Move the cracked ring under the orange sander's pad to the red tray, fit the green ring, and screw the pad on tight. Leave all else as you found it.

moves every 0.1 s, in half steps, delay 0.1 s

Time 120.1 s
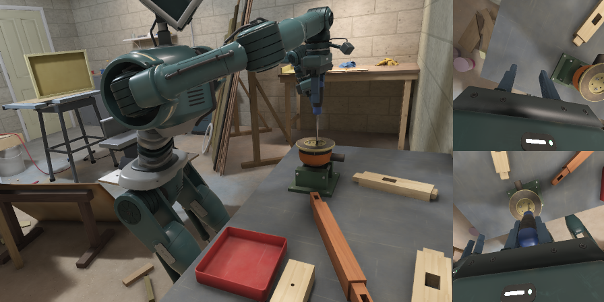C520 R566547468500600500451500413028e521505410 L582570524529595490468500405046e530520596

R500502503500430500500
R499502501500472500500
hold
R500502500
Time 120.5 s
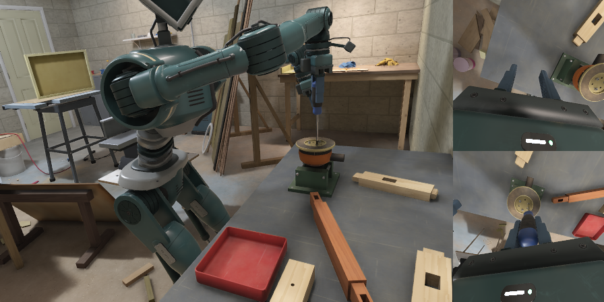C520 R566547468500600500502500400028e521506410 L582570524529595490468500405046e530520596

hold
R501496501
R501488501500508500500
R501488499500542500500
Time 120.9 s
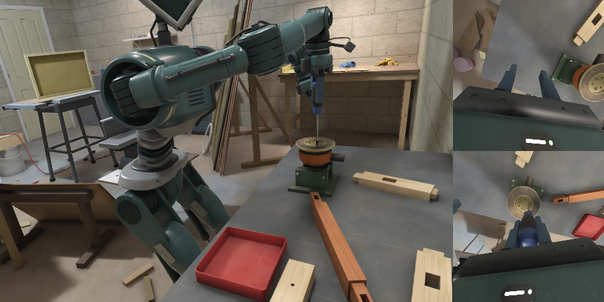C520 R566547468500600500502500400028e521506410 L582570524529595490468500405046e530520596

R501494499500580500500e494486497
R501498499501602501500
R501498499501604501500
R499500499500606500500
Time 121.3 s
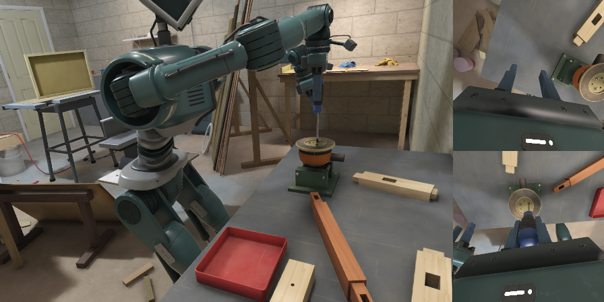C520 R567546468500600500456500410028e521503411 L582570524529595490468500405046e530520596

R499500499500606500500
R499500499500606500500
R500500497500606500500
R499500499500604500500
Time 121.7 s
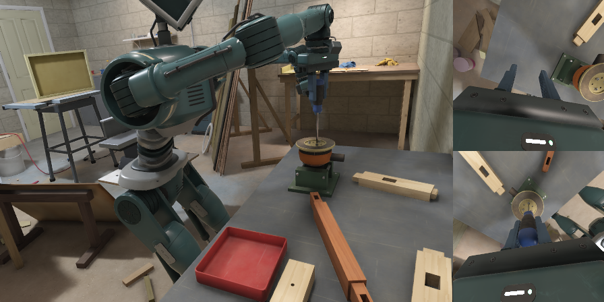C520 R567546468500600500406500465028e520502410 L582570524529595490468500405046e530520596

R500500500500604500500e494482500
R500498500500606500500
R499498499500606500500
R497500500500606500500
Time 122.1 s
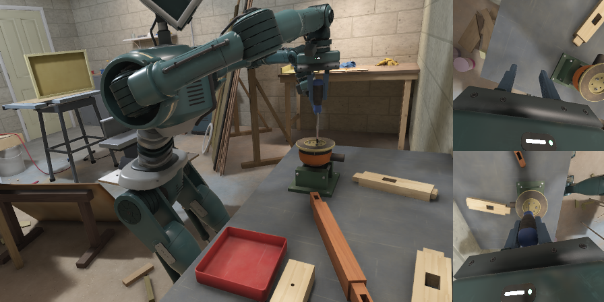C520 R566546468500600500408500538028e519498410 L582570524529595490468500405046e530519596

R500500500500604500500
R499500501500604500500
R499502501500602500500
R499508501500580500500
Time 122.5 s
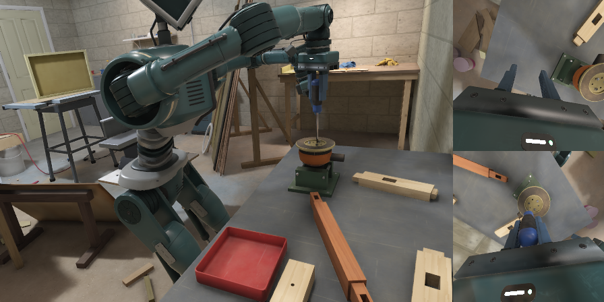C520 R566546468500600500459500591028e518496410 L582570524529595490468500405046e530520596

R500512500500546500500
R500510500500482500500
R500504497500422500500
R501502499500388500500
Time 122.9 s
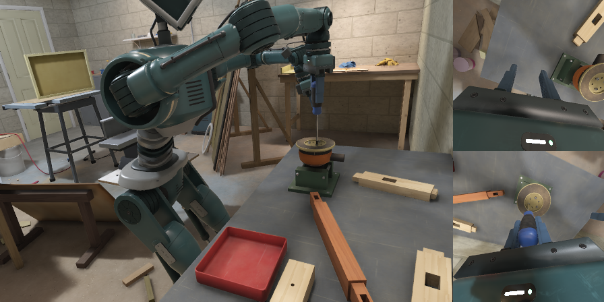C520 R566547468500600500481500598028e518496410 L582570524529595490468500405046e530519596

R501502499500382500500
R501502499500382500500
R501502499500380500500e503510500
R503502500500380500500
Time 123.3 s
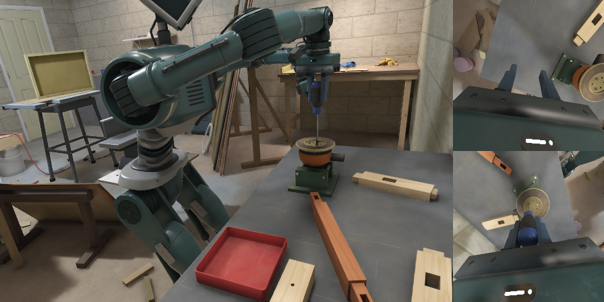C520 R566547468500600500415500552028e519499410 L582570524529595490468500405046e530520596

R501502501499382499500
R500502503499382499500
R501502501500384500500
R501502501500384500500
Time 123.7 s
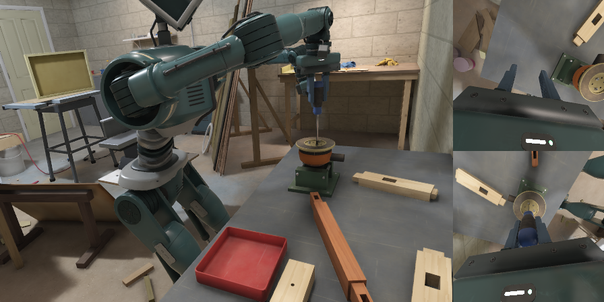C520 R566547468500600500402500481028e520501410 L582570524529595490468500405046e530520596

R501502501500384500500
R499502501500382500500
R499502501500390500500
R499502501500428500500
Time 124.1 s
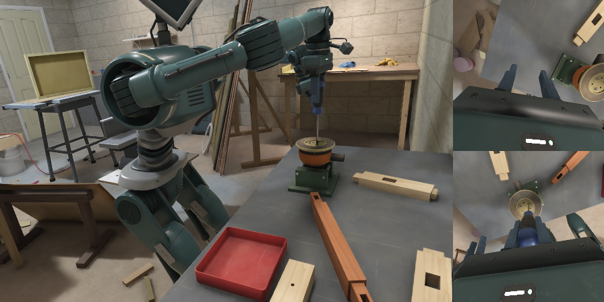C520 R567547468500600500448500415028e521504410 L582570524529595490468500405046e530520596

hold
R500502500500496500500
hold
hold
R500500500
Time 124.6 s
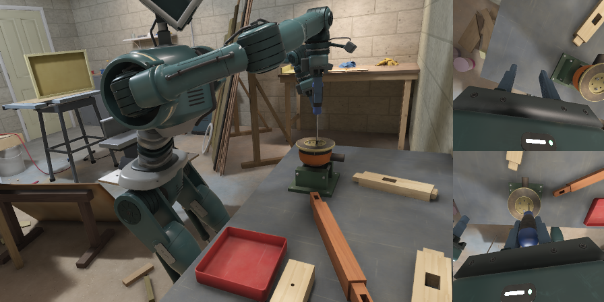C520 R566547468500600500478500403028e521505410 L582570524529595490468500405046e530520596

R501496501
R501488501
R499478499 L500500497500498500492
R490466496500496500500 L493500482500494503500
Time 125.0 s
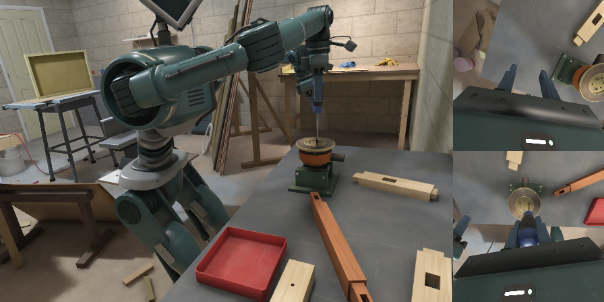C520 R566545468500600500477500403028e521504411 L582570524529595490469500405042e531520596

R480460492500490500500 L483500460501490507500
R458464480500480500500 L474500435503486514500
R438472469500470500500e477482443 L467500417503482520500
R425476465500464500500e467468436 L463500407503478520500
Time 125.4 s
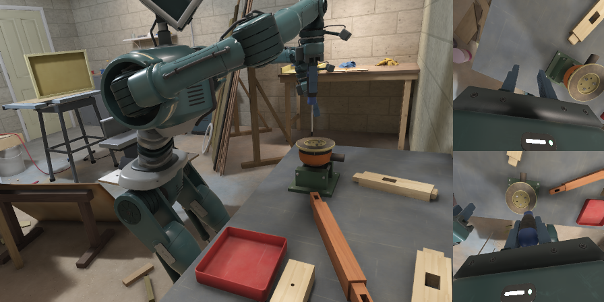C520 R558538465501600500491500400028e518500404 L577570512521598494478499402038e540518586

R421476463500462500500e465468439 L463498407503476520500
R419476465499462501500e466480441 L462498408503478520500
R424478463500462503500e463480446 L463502410503478520500
R425478465500462503500e457474449 L467516419501480518500
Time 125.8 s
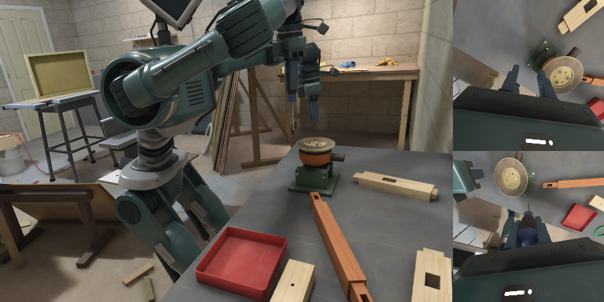C520 R544534458501600500515500401028e512496394 L570570495509600499492499400038e549517572

R422476465500462500500e459480451 L473528434500484514500
R425476468500464500500e465490456 L484530462500490508500
R433480470499468501500 L494528486
R452486477499476501500 L499520499
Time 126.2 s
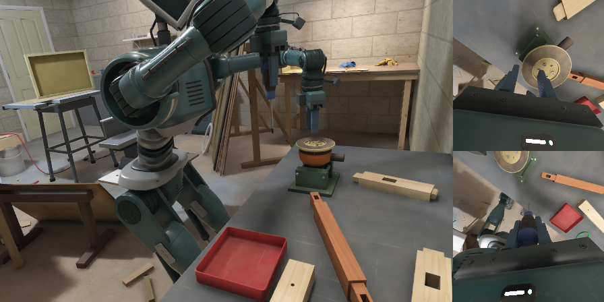C520 R527529451501600500543500410028e503492382 L565576484500600500503500400038e554519558

R469490486499484501500 L500510500
R484494493
R494498497
hold
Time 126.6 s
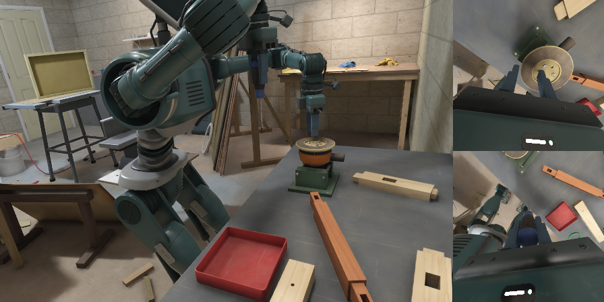C520 R523527449500600500549500413028e501492380 L565577484500600500503500400038e554520558

R500500500
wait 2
L500502500
L499506501
L496508501
L496510501
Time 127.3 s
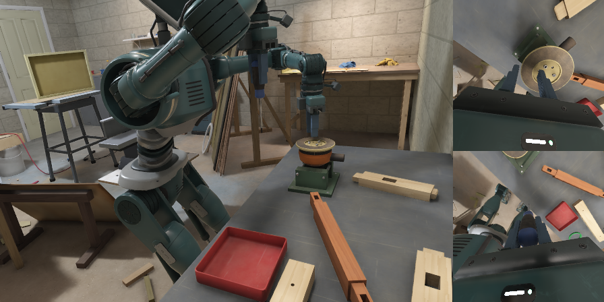C520 R523527449500600500549500413028e501492380 L565578484500600500503500400038e554520558

L497510500
L497510500
L497510500
L500510500
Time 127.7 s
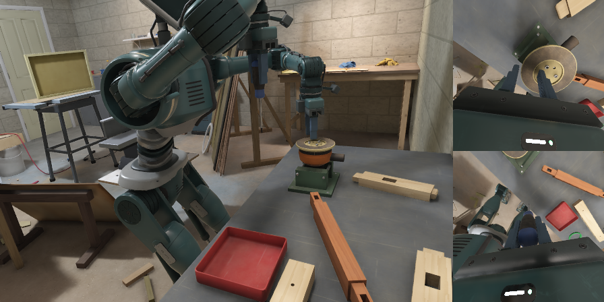C520 R523527449500600500549500413028e501492380 L564580484500600500503500400038e554521559

L500510500e500498500
L500510500
L500510500
L500510500
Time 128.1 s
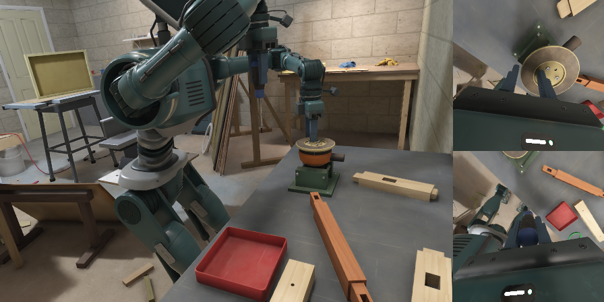C520 R523527449500600500549500413028e501492380 L564582484500600500503500400038e554521558

L500508500
L500500500
hold
hold
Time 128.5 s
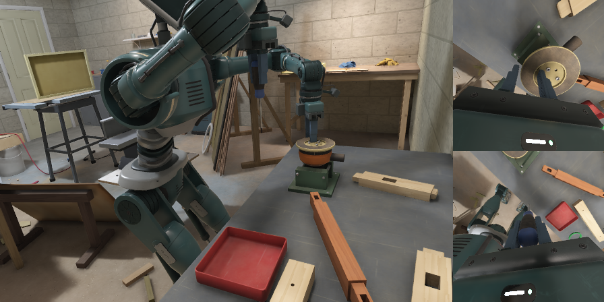C520 R523527449500600500549500413028e501492380 L564582484500600500503500400038e554521558

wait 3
L500500500500500500462
hold
L500496500
L500494500
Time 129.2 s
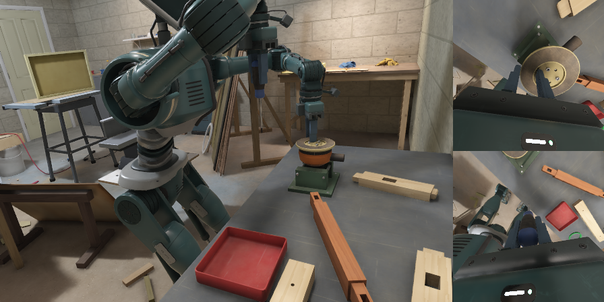C520 R523527449500600500549500413028e501492380 L564582484500600500503500400029e554521558

L500490500
L500488500
hold
L500496500
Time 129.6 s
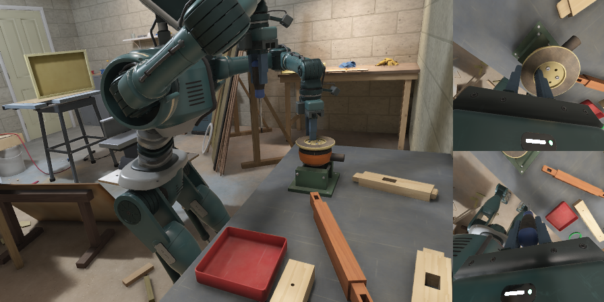C520 R523527449500600500549500413028e501492380 L564581484500600500503500400029e554521558

hold
hold
L501472501
L504448510497500500500
L514448545494500500500
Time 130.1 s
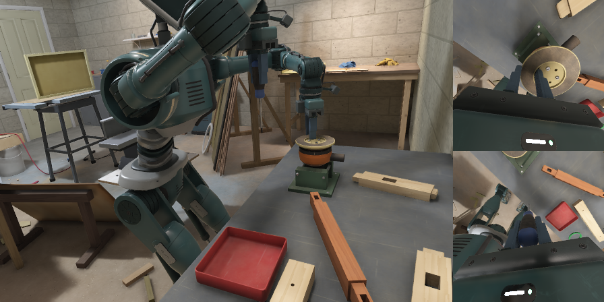C520 R523527449500600500549500413028e501492380 L564579484500600500503500400029e554520559

L527470583493500501500
L534488605492500503500
L537502610493500501500e449506593
L537518607494502500500e446506585
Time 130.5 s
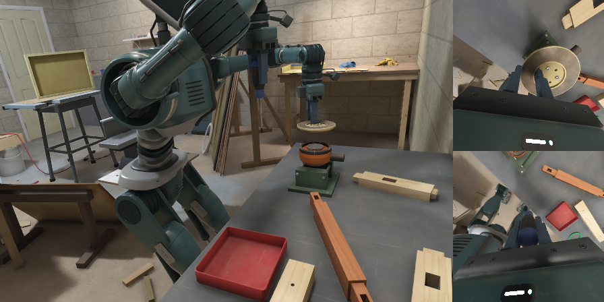C520 R523527449500600500549500413028e501492380 L570571501499600494503494400029e546519578

L534532605496502501500
L530554595499504501500
L527574581503504500500
L520594557507504499500
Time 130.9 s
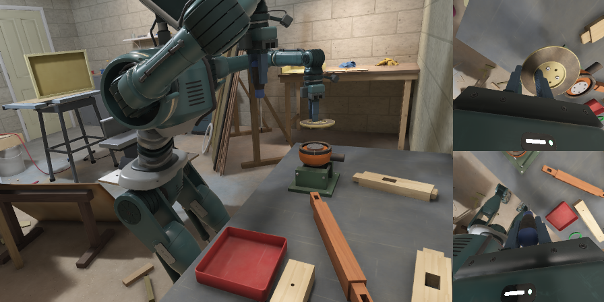C520 R523527449500600500549500413028e501492380 L577578520498600492501492400029e538522588

L513606535510506499500
L504608516510508496500
L500604506508508497500
L500578500504506499500e511518486
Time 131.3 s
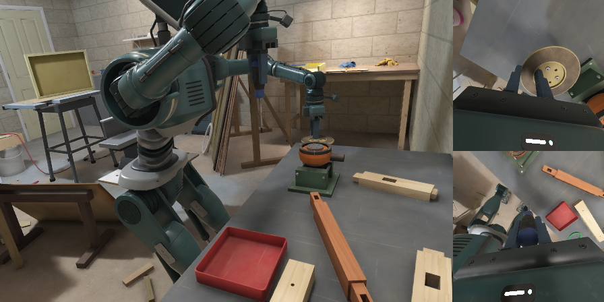C520 R523527449500600500549500413028e501492380 L580599528499600498497498400029e537528589

L500552500501504499500
L501524499
hold
hold
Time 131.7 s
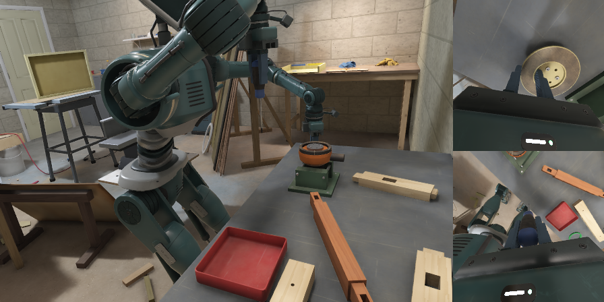C520 R523527449500600500549500413028e501492380 L580611528500600500494500400029e539532587

L500498500
hold
L500502500
L500506500
L500510500
L500510500
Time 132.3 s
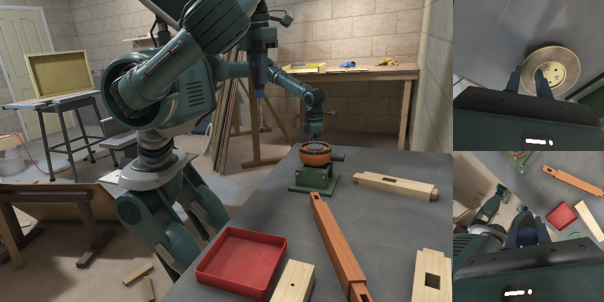C520 R523527449500600500549500413028e501492380 L580612528500600500494500400029e539532587

L500510500
L500508500
L500500500
hold
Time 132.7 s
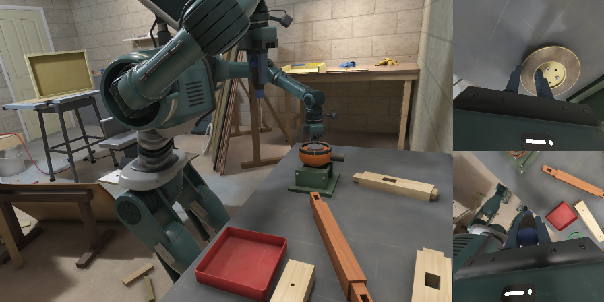C520 R522527449500600500549500413028e501492380 L580613528500600499494499400029e539533586

hold
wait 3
L500500500500500500510
L499500501501500501509
hold
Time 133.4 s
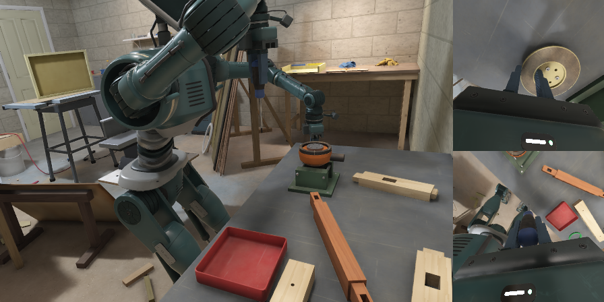C520 R523527449500600500549500413028e501492380 L580613528500600499494499400031e539533586

L500500500
L500498500
L500480497499502499500
L500454494500502497478
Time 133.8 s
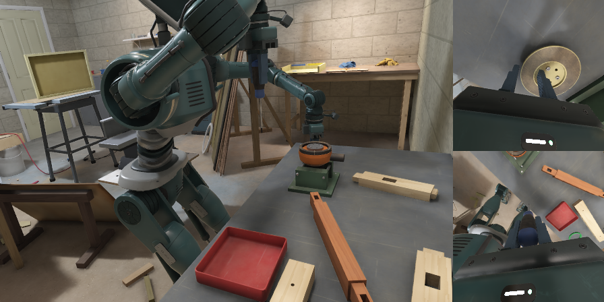C520 R523527449500600500549500413028e501492380 L580613528500600500493500400038e539532587

L496428476500506494500
L490414453497512492500
L487410434497518489500
L484414422497522486500
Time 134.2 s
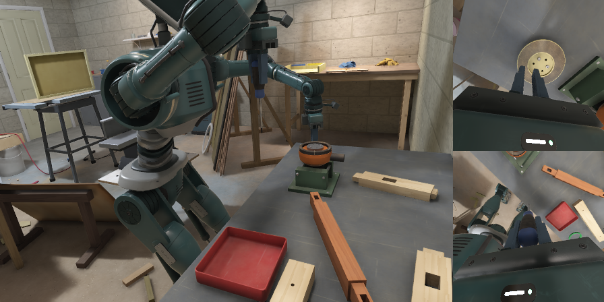C520 R523527449500600500549500413028e501492380 L579600523504600499489499401016e539529587

L483422415497522486500e528470466
L483430412494522486500e528470460
L480438404496524484500e534474449
L479446400496524484500e535480442
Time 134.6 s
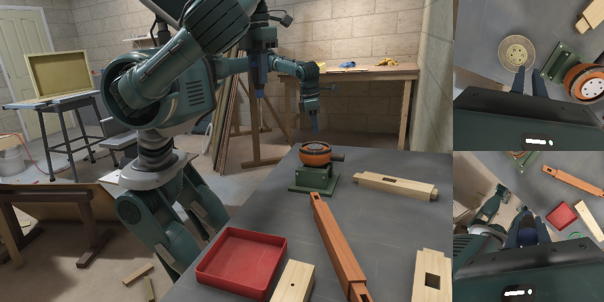C520 R523527449500600500549500413028e501492380 L575583507514599495473499404016e544523581

L480466401494524483500e532482439
L483488407494524483500e530496439
L487512436496520487500e520508455
L494526472496512493500
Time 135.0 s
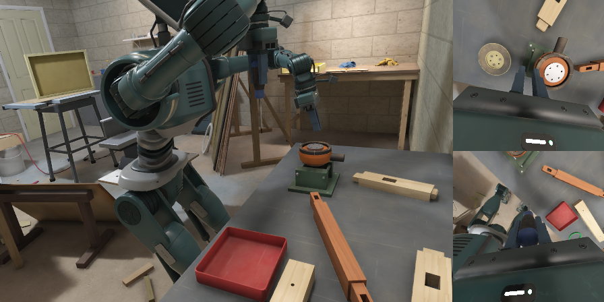C520 R523527449500600500549500413028e501492380 L571576487524596489457500410016e551520568

L499528496497506497500
L500514500
L501504501
L501502501
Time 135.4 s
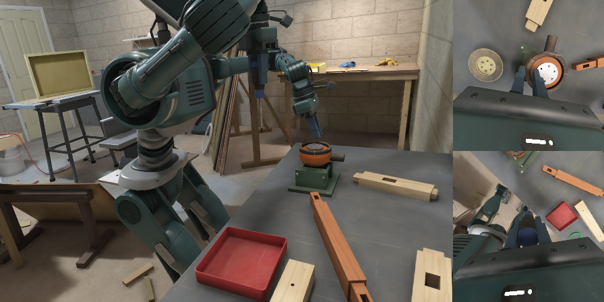C520 R523527449500600500549500413028e501492380 L570580483527595485451500413016e552522566

hold
hold
hold
L500510500501500499500
L501520501
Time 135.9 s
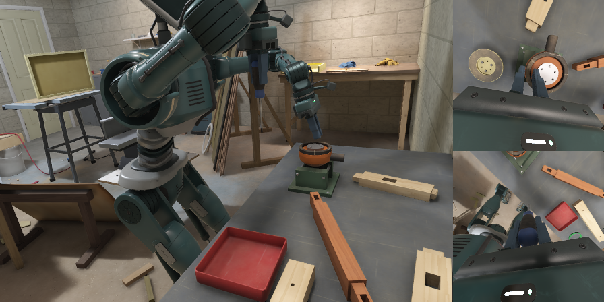C520 R523527449500600500549500413028e501492380 L570580483527595485451500413016e552522566

L501524501
L500520500
hold
L499504499
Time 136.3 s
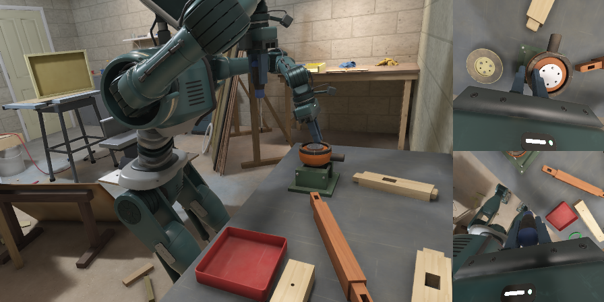C520 R523527449500600500549500413028e501492380 L570585483527595486451501413016e552524566

hold
L500500500500500500492
hold
hold
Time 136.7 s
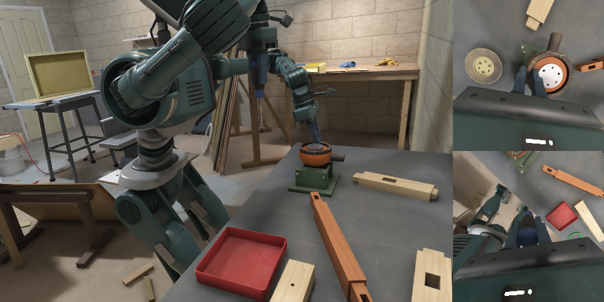C520 R523527449500600500549500413028e501492380 L570585483527595486451501413010e552524566

hold
L500496500
L500490500500500500497
L500476500
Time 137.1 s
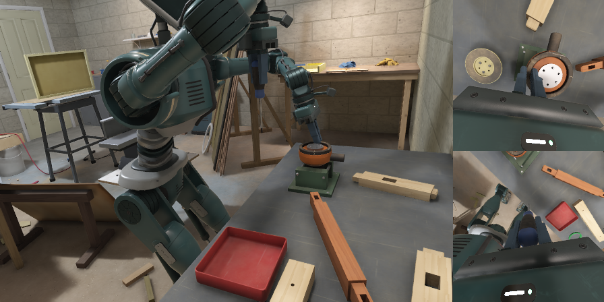C520 R523527449500600500549500413028e501492380 L570584483527595486451501413010e552524566

L500462500
L500458500
L499462499
L499474499
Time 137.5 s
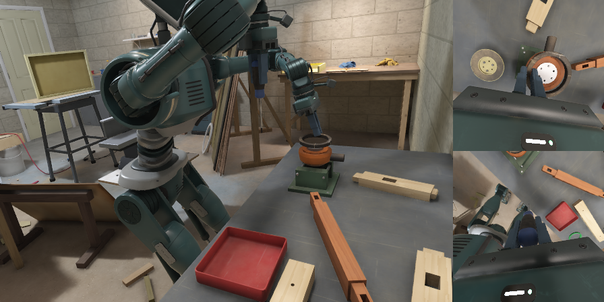C520 R523527449500600500549500413028e501492380 L570576483527595486451501413010e552521566

hold
hold
hold
L500488500
L500476500
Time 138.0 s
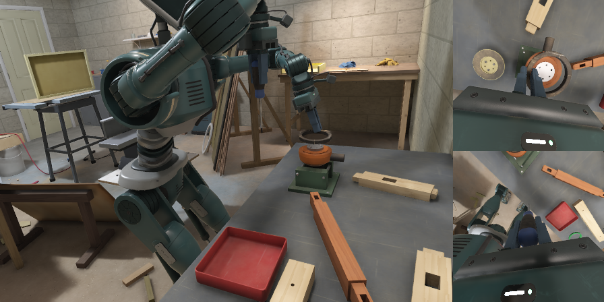C520 R523527449500600500549500413028e501492380 L570575483527595486451501413010e552520566

L500474500
L500480500
hold
L500496500
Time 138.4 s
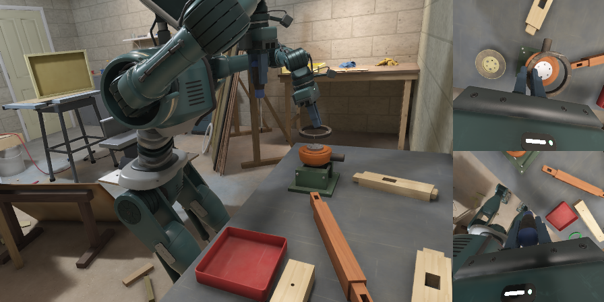C520 R523527449500600500549500413028e501492380 L570570483527595486451501413010e552518566

hold
hold
B500499497
B499494488
B498488474
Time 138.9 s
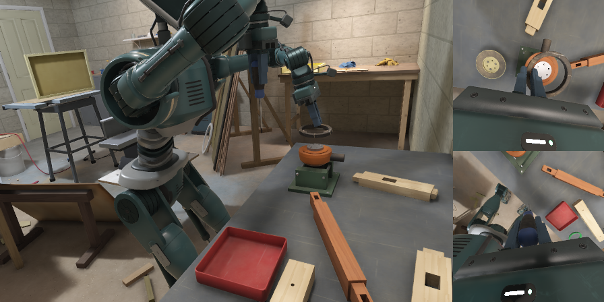C520 R522527448500600499548499412028e499492379 L570570481527595485450501413010e552518564

L500498497 B496481460
B495476448
B494471438
B493468430
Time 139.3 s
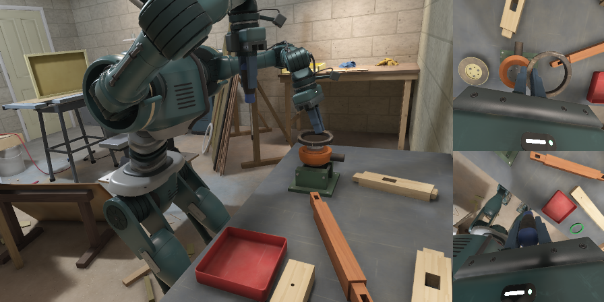C520 R513527432500600500537500407028e486492369 L565570460525595482441501420010e556518549

L499500499 B492465424
B492464421
B492464421
B492465424
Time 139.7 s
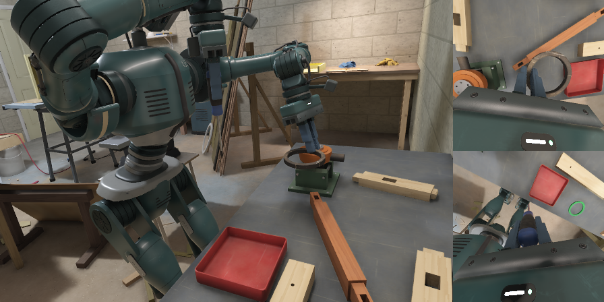C520 R492527407500600500516500401028e453492352 L549570423521595478424501435010e560518512

B493468429
B494472438
B495476447
B496481459
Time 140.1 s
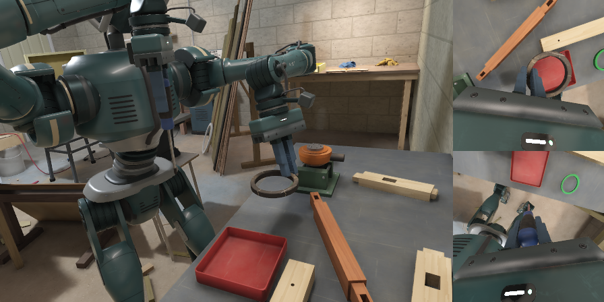C520 R467527388500600500495500400028e412492342 L525570391515595474412501452010e554518471

B498487472
B499494486
L503500503499500501500
L501500501
